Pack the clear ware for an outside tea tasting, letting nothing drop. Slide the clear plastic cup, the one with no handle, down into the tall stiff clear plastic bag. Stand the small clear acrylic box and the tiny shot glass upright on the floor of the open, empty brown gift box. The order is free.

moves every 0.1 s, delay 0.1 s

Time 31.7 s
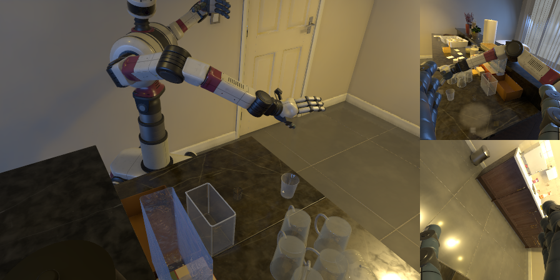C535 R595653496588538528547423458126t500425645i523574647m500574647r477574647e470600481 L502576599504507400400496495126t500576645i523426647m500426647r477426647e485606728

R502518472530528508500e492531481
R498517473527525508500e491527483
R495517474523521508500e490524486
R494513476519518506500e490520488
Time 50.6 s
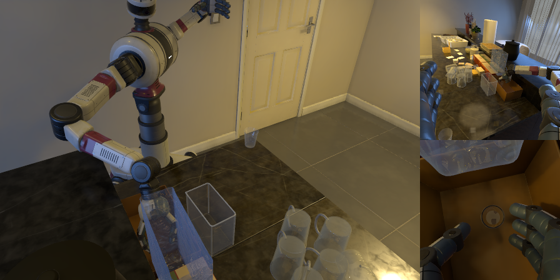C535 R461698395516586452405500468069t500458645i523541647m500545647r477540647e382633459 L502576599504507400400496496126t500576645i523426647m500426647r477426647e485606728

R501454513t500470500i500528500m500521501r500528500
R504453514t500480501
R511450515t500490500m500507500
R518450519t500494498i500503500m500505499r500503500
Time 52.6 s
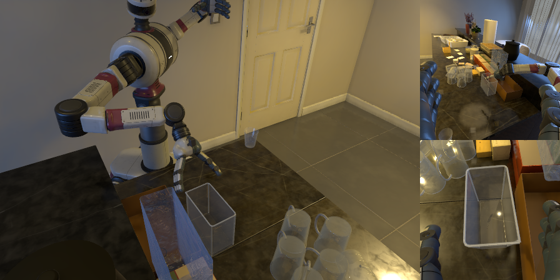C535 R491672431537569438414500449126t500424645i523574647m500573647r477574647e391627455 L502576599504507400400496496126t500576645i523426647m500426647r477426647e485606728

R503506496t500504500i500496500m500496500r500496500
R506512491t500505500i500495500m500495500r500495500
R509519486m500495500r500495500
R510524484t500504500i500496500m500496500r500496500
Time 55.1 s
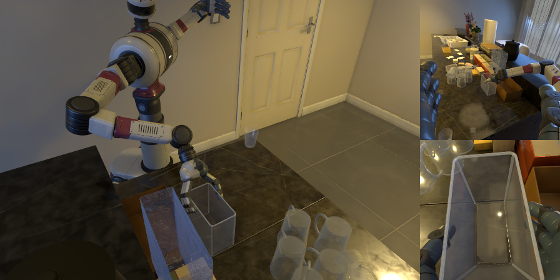C535 R497688422537570439414500448090t500445646i523552647m500552647r477557647e400624454 L502576599504507400400496496126t500576645i523426647m500426647r477426647e485606728

Rr500498501
hold
R500500500
R499493502
R497483505
R495468509
R492458513
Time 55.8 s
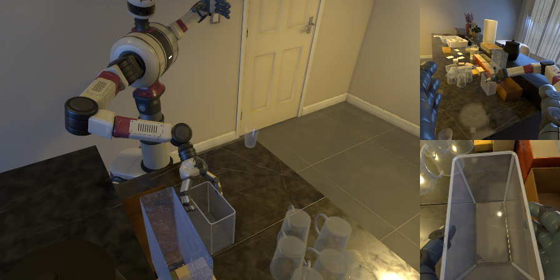C535 R496684424537570439414500448089t500445646i523552647m500552647r477557648e396625454 L502576599504507400400496496126t500576645i523426647m500426647r477426647e485606728

R491453515
R489452514
R482453512500501499500
R472458508500502499500
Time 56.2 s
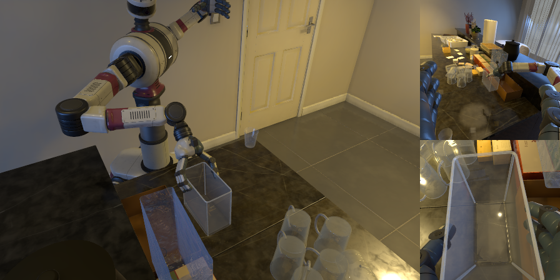C535 R492665429537570438414500449090t500445646i523552647m500552647r477557648e390627456 L502576599504507400400496496126t500576645i523426647m500426647r477426647e485606728

R460470501499503500500
R452483494499504500500e464523514
R448493491500504500500e461526519
R448498490500504500500
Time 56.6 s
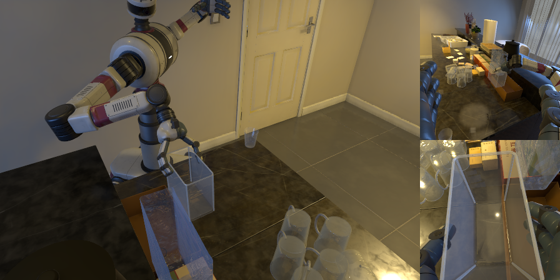C535 R474654429535569437412501452090t500445646i523552647m500552647r477557648e376637462 L502577599504507400400496496126t500576645i523426647m500426647r477426647e485606728

R453499492500503500500
R459501494
R467507496
R474516497
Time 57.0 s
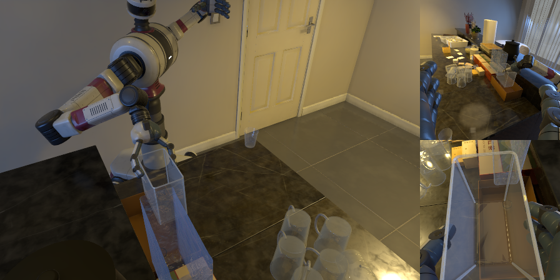C535 R456654427533569436411501455090t500445646i523552647m500552647r477557648e363647472 L502576599504507400400496496126t500576645i523426647m500426647r477426647e485606728

R484525498
R493531500
R499534500499501500500
R500535500
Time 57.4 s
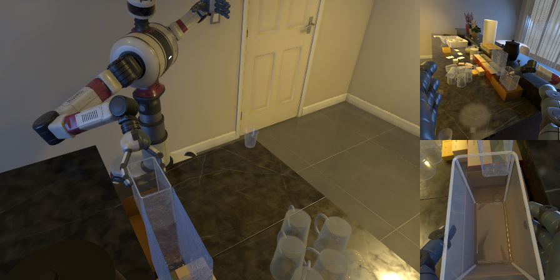C535 R450666426533569436411501455090t500445646i523552647m500552647r477557648e356651478 L502576599504507400400496496126t500576645i523426647m500426647r477426647e485606728

R499535500e494509510
R499534501e495510510
R500530501
R501526501
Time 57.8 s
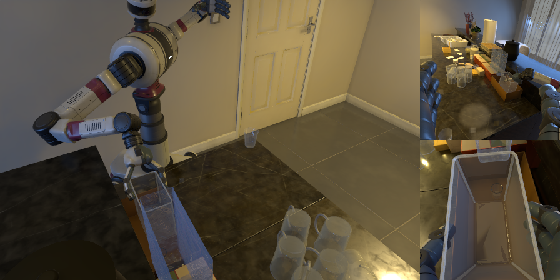C535 R450681426532569435410500456090t500445646i523552647m500552647r477557648e355655482 L502576599504507400400496496126t500576645i523426647m500426647r477426647e485606728

R500519501
R500511501
R500505501
R499504500
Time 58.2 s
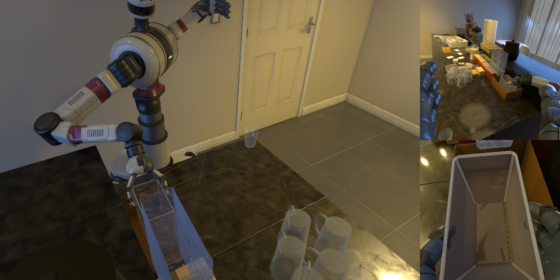C535 R450687426532568435410500455090t500445646i523552647m500552647r477558648e354655482 L502576599504507400400496496126t500576645i523426647m500426647r477426647e485606728

hold
hold
Rt500517500i500489500m500487500r500498500
R498503501t500506500i500496500m500496500r500499500
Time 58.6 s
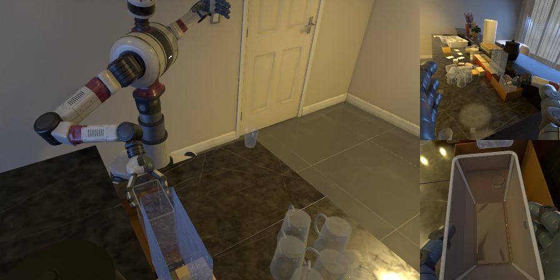C535 R450687426532569435411500455090t500445646i523552647m500552647r477558647e354655482 L502577599504507400400496496126t500576645i523426647m500426647r477426647e485606728

Rt500499500i500501500m500501500r500501500
R499502501t500498500i500502500m500502500r500502500
R500495501t500498500i500504500m500504500r500503500
R501486501t500497500i500505500m500504500r500504500
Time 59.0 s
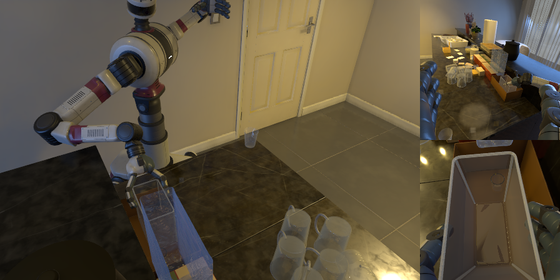C535 R450687426532569435410500455095t500442645i523554647m500554647r477560647e354655482 L502577599504507400400496496126t500576645i523426647m500426647r477426647e485606728

R502474501500500499500t500491500i500511500m500511500r500509500
R503465501r500507500
R504463502r500502500e508495490
R504466502r500498500
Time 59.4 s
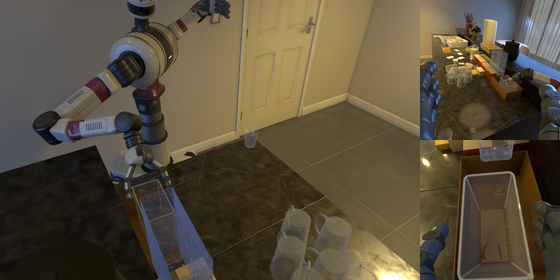C535 R451674427533569435411501455113t500434645i523564647m500564647r477568647e356652479 L502576599504507400400496496126t500576645i523426647m500426647r477426647e485606728

R503474501
R501482500
R500491500
hold
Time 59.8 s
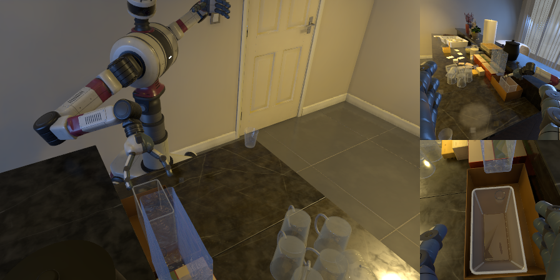C535 R452665427533569435411501455115t500433645i523565647m500565647r477566647e358651476 L502576599504507400400496496126t500576645i523426647m500426647r477426647e485606728

R501500500
hold
hold
L502498497499500501500
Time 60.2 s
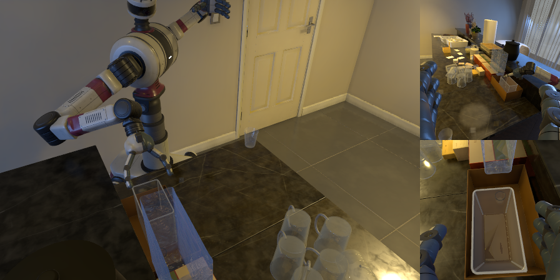C535 R452665427533569435410501455115t500432645i523565647m500565647r477566647e359651476 L502576599504507400400496496126t500576645i523426647m500426647r477426647e485606728

L507493491497501503500
L516487483494501507500
L526483473491500511500e522483480
L537481464488498513500e526477473
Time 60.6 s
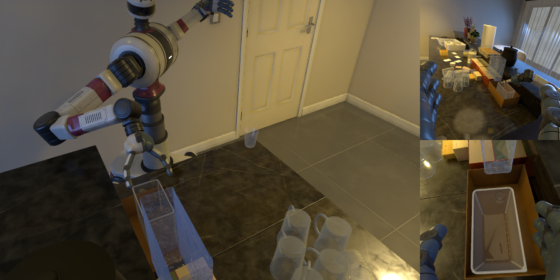C535 R452665427533569435410501455115t500432645i523565647m500565647r477566647e359651476 L509571592503499400401486497126t500576645i523426647m500426647r477426647e491601722

L549482457487495515500e530474465
L561489452488491516500e532473457
L570499449489486516500e530472452
L575510450491482514500e526472447
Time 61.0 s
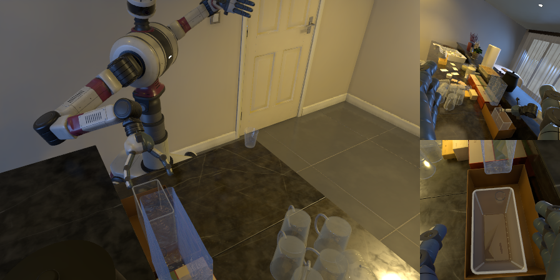C535 R452665427533569435410500455115t500432645i523565647m500565647r477566647e358651476 L532566572515485402407463491126t500576645i523426647m500426647r477426647e505591704

L576519455494478512500e521474446
L570523462497476509500e517477446
L562525471499476506500e511479451
L551524480501478503500e507483456
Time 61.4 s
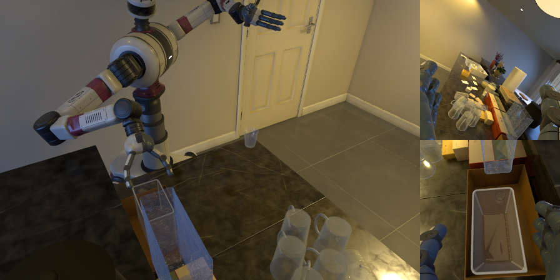C535 R452665427533569435410501455115t500432645i523565647m500565647r477566647e358651476 L562575555546484413420450467126t500576645i523426647m500426647r477426647e513583682

L539520487501482501500e504487464
L526513492501487500500e502491474
L513506497501493500500
hold
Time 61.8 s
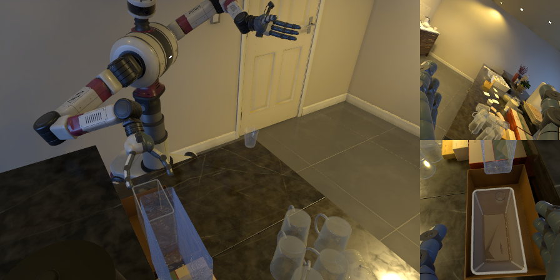C535 R452665427533569435410501455115t500432645i523565647m500565647r477566647e358651476 L575581551561486422428450452126t500576645i523426647m500426647r477426647e514580671

hold
L500500500500499500500
hold
Le502504501
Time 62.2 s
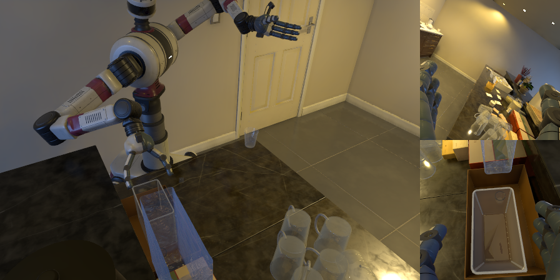C535 R452665427533569435410501455115t500432645i523565647m500565647r477566647e358651476 L575581551562486423428450451126t500576645i523426647m500426647r477426647e514579671

Le508516504
Le513526506
Le515532506
L500500500e514532504
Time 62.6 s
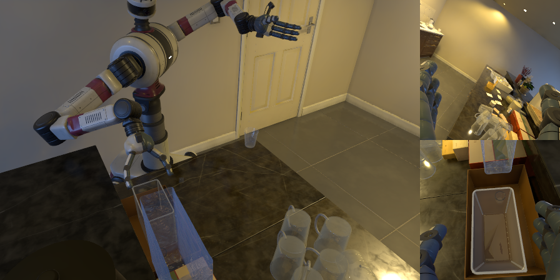C535 R452665427533569435411501455115t500432645i523565647m500565647r477566647e358651476 L575581551562486423428450451126t500576645i523426647m500426647r477426647e518588673

Le513533502
Rt500501500 Lt500499500i500501500m500501500r500501500e512534500
R500497498t500509500i500492500m500492500r500492500 L499505501502501501500t500495500i500505500m500505500r500505500e507523502
R500492494t500512500i500489500m500489500r500489500 L496512501505501502500e500504505
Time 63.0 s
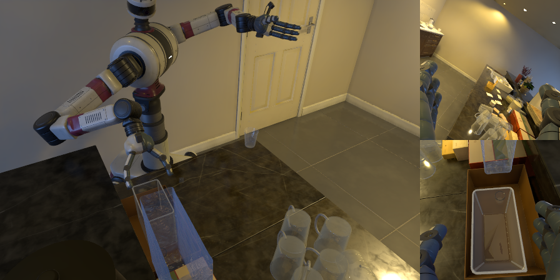C535 R452665427533569435411501455111t500435645i523563647m500563647r477564647e359651476 L575582551562488423429450451126t500574645i523428647m500428647r477428647e522600674

R499486489i500489500m500489500r500490500 L490521501510502504500t500496500i500505500m500505500r500505500
R499481484t500507500i500489500m500489500r500490500 L486532502515503507500t500496500i500504500m500504500r500504500
R500475479499499500500t500505500i500489500m500489500r500490500 L483542502519504509500i500504500m500504500r500504500
R501469475t500505500i500489500m500489500r500490500 L480550502523504511500t500497500
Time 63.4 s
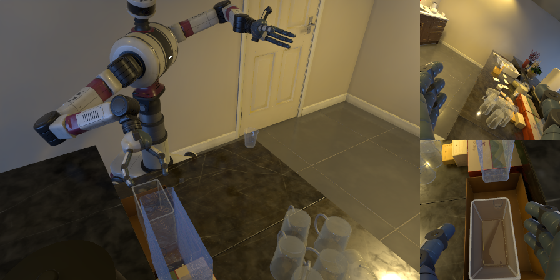C535 R452657420533569435411500455086t500445646i523549647m500549647r477550647e361649473 L569595552559508420430455444117t500568645i523434647m500434647r477434647e519591677

R500465472498499499500t500507500i500489500m500489500r500489500 L478553502525504512500
R499463470t500508500i500488500m500488500r500489500 L478553503526504513500t500492502i500504501m500504501r500504501e474448481
R499463469498500499500t500509500i500495500m500495500r500489500 L479554503526504513500t500499500i500501500m500501500r500501500e472449469
R501462470t500510500i500495500m500495500r500495500 L480554503526504513500t500493502i500504501m500504501r500504501e474457462
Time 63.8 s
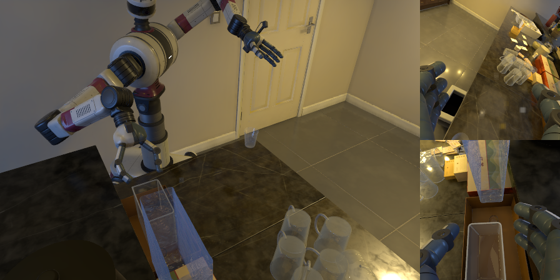C535 R451642408535567434411501454067t500452646i523536647m500536647r477538647e367643468 L560619553550546426433466434109t500564646i523437647m500437647r477437647e509572670

R501463469498500500500t500510500i500497500m500497500r500495500 L481554502526504512500t500500499i500500499m500500499r500500499e488479465
R501463469498499500500t500509500 L479554501526505512500t500502498i500498499m500498499r500498499
R503466468t500502499i500497499m500497499r500496499 L477556501526505513500t500504498
R506471467498500499500t500509498i500493499m500493499r500493499 L477556501526505513500t500503499
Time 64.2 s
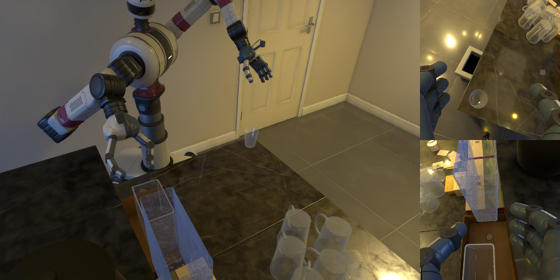C535 R452626395536566434412500453055t500461646i523534647m500534647r477533647e375636462 L551642555535577446433481428111t500565645i523437647m500437647r477437647e509569657

R508478464t500503499i500499500m500499500r500499500 L478556500526505513500
R511485462t500510499i500496500m500496500r500497500 L479556500525504512500
R514492464t500501500i500503500m500503500r500503500 L484555498522504511500
R516498466 L490555495518503509500
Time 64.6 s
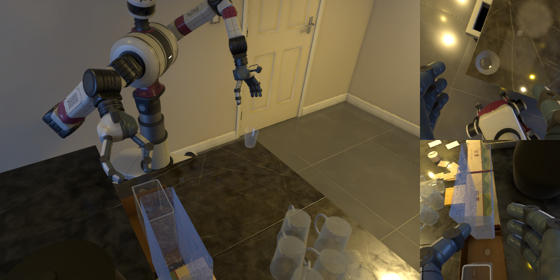C535 R456619379536566434412500453045t500468644i523530646m500530646r477530647e384628457 L542666555518595476431495428113t500566645i523436646m500436646r477436646e515580641

R516502469m500503500 L498550492512502506500e508532462
R514504473 L505543490507501503500e504527470
R510504480 L508532491e504523480
R507503487 L507522493
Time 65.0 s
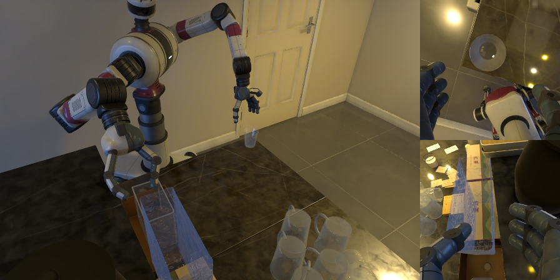C535 R462620368536565433412500453049t500466644i523533646m500533646r477533647e392622455 L543685552511599488429500429113t500566645i523436646m500436646r477436646e517593628

R505502493 L504512496
R502501497499500500500 L502505498
hold
hold
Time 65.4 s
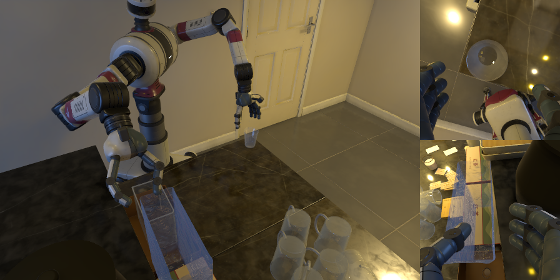C535 R463621366536565433412500453049t500466644i523533646m500533646r477533647e393621455 L544688551512599488429500429113t500566645i523436646m500436646r477436646e518595626

R500501499m500499500r500499500 L500500500t500499500i500501500m500501500r500501500
R502506496t500509500i500491500m500491500r500491500 L503504498t500493500i500506500m500506500r500506500
R503511493500501500500t500502500i500499500m500499500r500499500 L507510495t500494500
R505517489499502500500t500510498i500495499m500496499r500495499 L510517493i500506500m500506500r500506500
R505521487499502499500t500504500i500495500m500495500r500495500 L511521492500501499500i500506500m500506500r500506500
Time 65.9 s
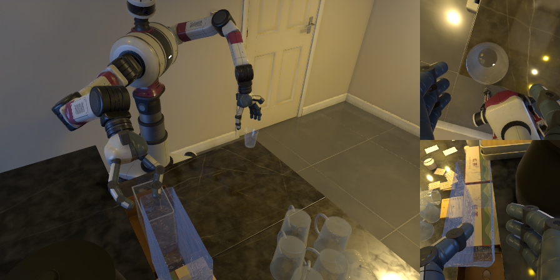C535 R464624364535565432411500454041t500470644i523529646m500529646r477529647e394621455 L546691549512599488429500429103t500561645i523441646m500441646r477441646e518600624

R505523488500502499500i500496500m500496500r500495500 L510522494t500498500
R504522490t500502502i500496501m500496501r500496501 L506522495t500498500
R503518494t500500501i500499500m500500501r500500501 L503518498t500497500
R502513496t500509498i500495499m500495499r500495499 L501513499t500501500
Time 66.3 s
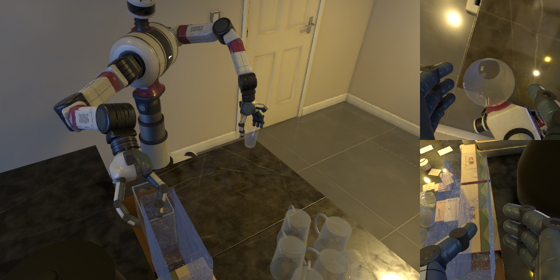C535 R466633359534564431410500456033t500474645i523525647m500525647r477524647e395621454 L549700547512598488429500430096t500559645i523446646m500446646r477446646e519607621

Rt500502500i500497500m500497500r500498500 L501507499t500496501i500503501m500503501r500503501
R500502500t500506498i500497500m500496499r500496499 Lt500497500i500500501m500500501r500500501
Rt500498501i500500501m500500501r500501500
Rr500501500 Li500499500m500499500r500499500
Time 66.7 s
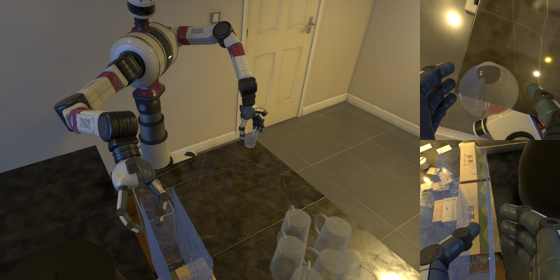C535 R466636358534564431410500456025t500479644i523522646m500521646r477521646e395621454 L550703547513598487429500430092t500556645i523446647m500446647r477446647e519609620

Rt500502501i500497500m500497500r500496500 Lt500497499i500503499m500503499r500503499
Rt500504500i500495500m500494500 Lt500489499i500510499m500510499r500510499
Rt500505500i500495500 Lt500489500i500511500m500511500r500511500
Rt500505500i500495500m500495500r500495500 Lt500491500i500512500m500512500r500512500
Rt500504500i500495500m500494500r500496500 Lt500494500i500512500m500512500r500512500
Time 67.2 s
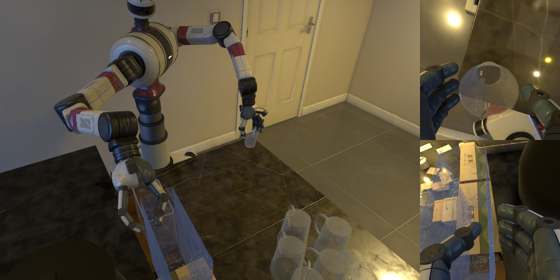C535 R466636358534564431410500456018t500481645i523518647m500517647r477517646e395621454 L550703547513598487429500430074t500547645i523455647m500455647r477455647e519609620

Rt500505500i500495500m500494500r500496500 Lt500495500i500512500m500512500r500512500
Rt500505500i500495500m500494500r500495500 Lt500494500i500512500m500512500r500512500
Rt500505500i500495500m500494500 Li500510500m500502500r500510500
Rt500505500i500495500m500494500r500495500 Lt500497500i500499500r500499500
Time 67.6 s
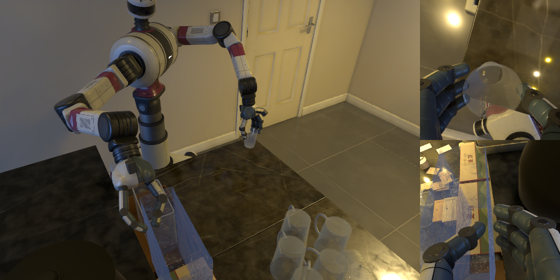C535 R466636358534564431410500456006t500486645i523512647m500510647r477512646e395621454 L550703547513598487429500430060t500543645i523469647m500466647r477469647e519609620

Rt500505500i500495500m500495500r500495500 Lt500493499i500498499m500503499r500498499
Rt500505500i500494500m500494500r500495500 Lt500491499i500499499m500506499r500499499
Rt500505500i500494500m500494500r500495500
Rt500505500i500494500m500494499r500495500 Lt500490499i500504500m500510499r500504500
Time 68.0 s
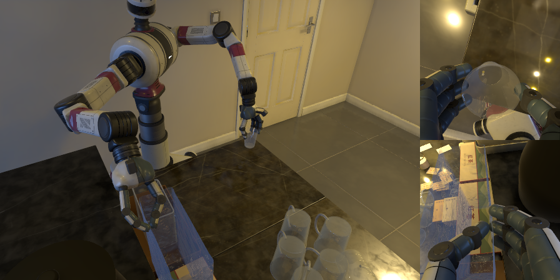C535 R466636358534564431410500456000t500490645i523506647m500506648r477507647e395621454 L550703547513598487429500430059t500540645i523469646m500464647r477469646e519609620

Rt500506499i500495499r500495500 Lm500511499
Rt500503499i500499500r500499500 Lt500490499i500505500m500512498r500504500
Rt500507497i500497499m500491497r500498499
Rt500511495i500496498m500489496r500497498
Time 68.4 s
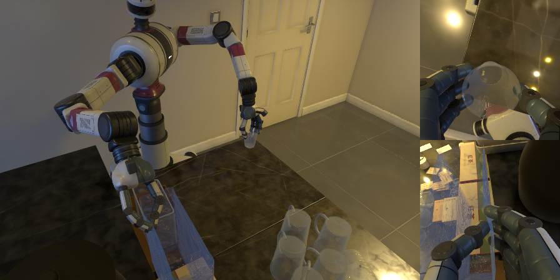C535 R466636358534564431410500456000t500491646i523501646m500506649r477502646e395621454 L550703547513598487429500430057t500540645i523471646m500465647r477471646e519609620

Rt500513494i500495498m500488495r500496498
hold
hold
hold
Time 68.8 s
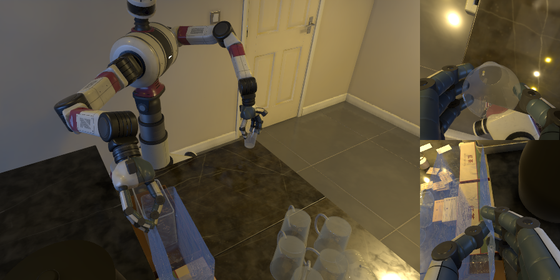C535 R466636358534564431410500456000t500492646i523497645m500507649r477500645e395621454 L550703547513598487429500430057t500540645i523471646m500465647r477472646e519609620

hold
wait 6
R500499500 L500499500
R503492503 L500496501
R507484507 L499491502
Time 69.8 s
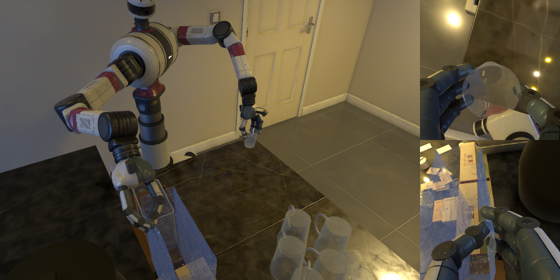C535 R466634358534564431410500456000t500492646i523497645m500507649r477500645e395621454 L550702547513598488429500430057t500540645i523471646m500465647r477472646e519608621

R511475511 L498487502
R513470513 L498483503
R514469517499499501500 L498480503
R516471523499497501500 L498479504
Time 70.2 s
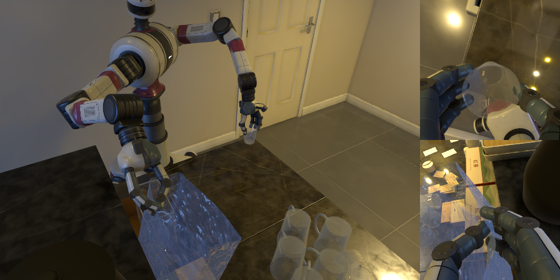C535 R472623364534564431411500455000t500492646i523497645m500507649r477499645e398618454 L549696548513598487429500430057t500540645i523471646m500465647r477472646e519603623

R518476531498493501500 L498479504
R519482538496489501500 L497479504
R520490545494485502500 L497479503
R520496549494483502500 L497478503e496484505
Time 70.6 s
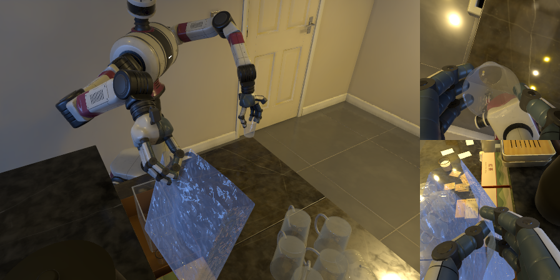C535 R480615380543561433418495443000t500492646i523497645m500507649r477499645e396619454 L548687550513598487429500430057t500540645i523471646m500465647r477472646e518597626

R520498551494482502500 L497479503500500500500
R520499551494481502500 L497478502499500499500
R520499551494481502500 L496478502498501499500
R520499551494481501500 L496479502498501499500
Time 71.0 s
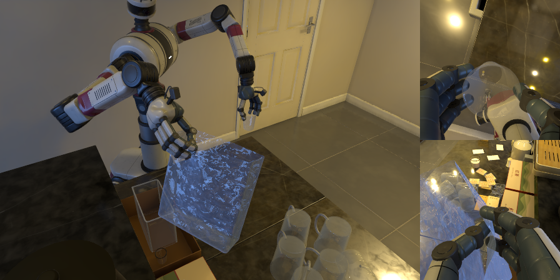C535 R489614401557556440436486425000t500492646i523497645m500507649r477499645e391623455 L546677551514598486428500430057t500540645i523471646m500465647r477472646e517590629

R522501550495481501500 L496479500497501498500
R522504549495481502500 L495479500497501497500
R523507548494482502500 L495479499496502497500
R523510547494482502500 L494479499496502497500
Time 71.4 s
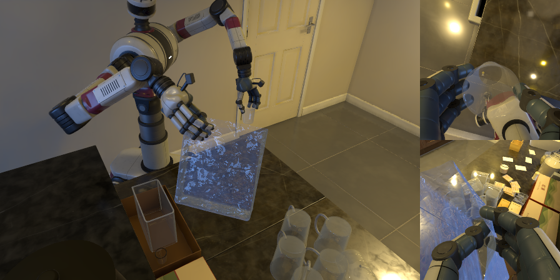C535 R499615422570553452457477412000t500492646i523497645m500507649r477499645e390624455 L544668550517597481427500432057t500540645i523471646m500465647r477472646e515584634

R524512545494482502500 L494479498495502497500
R524515543495482502500 L494479498495502496500
R525518542495483501500 L493480497495502495500e491482509
R525520540495483501500 L493480496494503495500e491483509
